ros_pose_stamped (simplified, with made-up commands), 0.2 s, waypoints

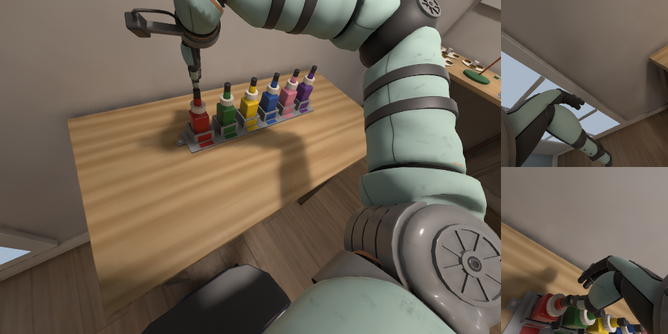R 577 -176 174, 0 0 -100, 94 -33 0, 23, tips 13 22 105, 18 57 105, 3 57 105. L 441 388 284, 0 0 -100, -95 -30 0, 81, tips 13 10 103, 18 -89 104, 3 -90 105. Base. Camera 217 -46 406, 38 -41 -83, -53 -83 17
right_pose: {position: {x: 0.5775, y: -0.1760, z: 0.1742}, orientation: {x: -0.817, y: -0.577, z: 0.001, w: 0.001}}
right_gripper: {position: 0.0232}
right_thumb: {thumb_x: 0.0126, thumb_y: 0.0215, thumb_z: 0.1048}
right_index: {index_x: 0.0182, index_y: 0.0572, index_z: 0.1053}
right_middle: {middle_x: 0.0034, middle_y: 0.0574, middle_z: 0.1052}
left_pose: {position: {x: 0.4415, y: 0.3882, z: 0.2842}, orientation: {x: 0.806, y: -0.592, z: 0.001, w: 0.000}}
left_gripper: {position: 0.0806}
left_thumb: {thumb_x: 0.0127, thumb_y: 0.0103, thumb_z: 0.1033}
left_index: {index_x: 0.0178, index_y: -0.0891, index_z: 0.1043}
left_middle: {middle_x: 0.0035, middle_y: -0.0896, middle_z: 0.1052}
base: {forward: 0.0000, left: 0.0000, turn_left: 0.000}

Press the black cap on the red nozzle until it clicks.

right_pose: {position: {x: 0.5808, y: -0.1782, z: 0.1724}, orientation: {x: -0.820, y: -0.573, z: -0.002, w: 0.000}}
right_gripper: {position: 0.0233}
right_thumb: {thumb_x: 0.0128, thumb_y: 0.0221, thumb_z: 0.1048}
right_index: {index_x: 0.0182, index_y: 0.0564, index_z: 0.1052}
right_middle: {middle_x: 0.0034, middle_y: 0.0569, middle_z: 0.1052}
left_pose: {position: {x: 0.4410, y: 0.3880, z: 0.2845}, orientation: {x: 0.804, y: -0.595, z: -0.001, w: -0.001}}
base: {forward: 0.0000, left: -0.0001, turn_left: 0.000}
